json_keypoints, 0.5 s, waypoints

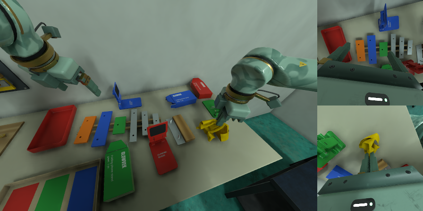R 451 -226 913, 0 0 -100, -98 19 0, 3. L 493 265 1028, 37 2 -93, -14 -99 -8, 110. Base. Camera 210 1 1238, 71 1 -71, 1 -100 0
{"right": {"points": [451.1, -225.8, 1033.3, 462.2, -228.3, 913.3, 439.5, -223.8, 913.4]}, "left": {"points": [447.8, 262.0, 1139.1, 483.9, 200.8, 1022.5, 501.5, 329.2, 1033.1]}, "base": [0.0, 0.0, 0.000]}

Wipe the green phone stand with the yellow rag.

{"right": {"points": [449.8, -226.3, 969.5, 462.4, -228.4, 849.5, 437.2, -223.6, 849.5]}, "left": {"points": [447.6, 261.9, 1138.8, 483.6, 200.7, 1022.2, 501.2, 329.0, 1032.7]}}
